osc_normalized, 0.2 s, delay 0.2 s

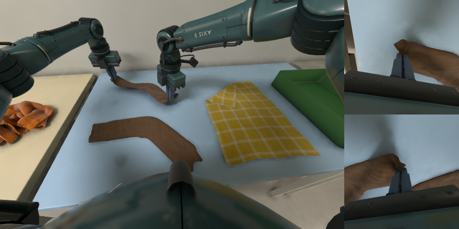R 507 31 854, 2 1 -100, -80 -60 -3, 3. L 642 312 853, 11 -2 -99, 5 -100 3, 3. Base. Head 3 47. Camera 109 4 1178, 68 4 -73, 5 -100 0

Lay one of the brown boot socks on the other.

[-0.137, -0.099, 0.111, -0.013, 0.007, 0.047, 0.92, -0.205, -0.071, 0.109, 0.003, 0.032, 0.052, 0.99, 0.000, 0.000, 0.000, 0.000, 0.000]
